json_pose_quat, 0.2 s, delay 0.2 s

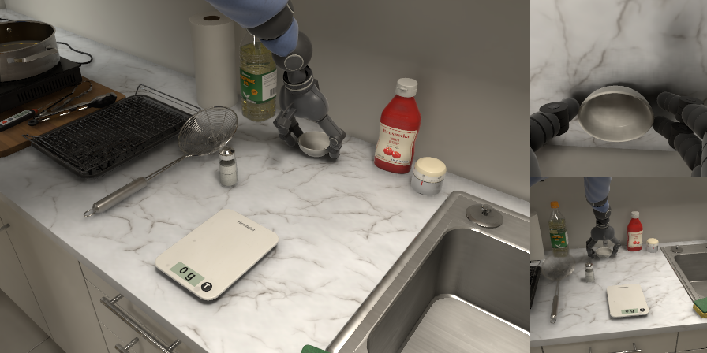R 951 -635 28, 35 0 -94, 0 100 0, 87, tips 0 -57 176, 15 54 178, -15 52 178. Camera 157 -1139 612, 63 51 -59, 63 -78 -1
{"arm": {"position": [0.951, -0.635, 0.028], "rotation": [0.178, 0.001, 0.984, -0.001], "gripper": 0.087, "thumb": [0.000, -0.057, 0.176], "index": [0.015, 0.054, 0.178], "middle": [-0.015, 0.052, 0.178]}}

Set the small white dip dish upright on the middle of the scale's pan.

{"arm": {"rotation": [0.178, 0.001, 0.984, -0.002], "gripper": 0.072, "thumb": [0.000, -0.049, 0.176], "index": [0.015, 0.046, 0.178], "middle": [-0.015, 0.044, 0.178]}}
